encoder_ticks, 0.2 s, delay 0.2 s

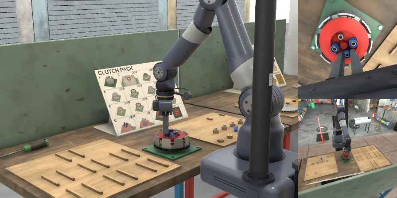R joints -14 31 105 0 44 -38, 422 92 941, 0 0 -100, -79 61 0, 16. Torso joints 546. Base. Camera -756 1048 1422, 78 -58 -23, -60 -80 -2
1887,2402,3246,2048,2543,1615,16,546,0,0,2048

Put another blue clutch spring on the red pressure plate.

1887,2403,3245,2047,2544,1614,31,546,0,0,2048
